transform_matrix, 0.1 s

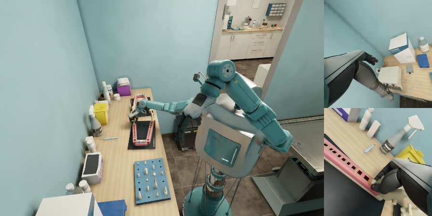R 178 -788 74, 0 0 -100, 78 -62 -1, 5, tips 15 32 125, 15 60 127, 6 44 64. L 485 -5 693, 8 0 -100, -100 0 -8, 96, tips 15 12 123, 21 -106 124, 4 -106 125. Base. Camera 873 234 1108, -59 -56 -58, -69 73 -1
right matrix: 0.620 0.784 -0.005 0.178 0.784 -0.620 0.002 -0.788 -0.001 -0.005 -1.000 0.074; gripper: 0.005; thumb: 0.015 0.032 0.125; index: 0.015 0.060 0.127; middle: 0.006 0.044 0.064
left matrix: 0.001 -0.997 0.076 0.485 -1.000 -0.002 -0.002 -0.005 0.003 -0.076 -0.997 0.693; gripper: 0.096; thumb: 0.015 0.012 0.123; index: 0.021 -0.106 0.124; middle: 0.004 -0.106 0.125
base: 0.000 0.000 0.000

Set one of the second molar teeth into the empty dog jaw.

right matrix: 0.621 0.784 -0.005 0.178 0.784 -0.621 0.002 -0.788 -0.001 -0.005 -1.000 0.075; gripper: 0.006; thumb: 0.015 0.031 0.125; index: 0.016 0.060 0.126
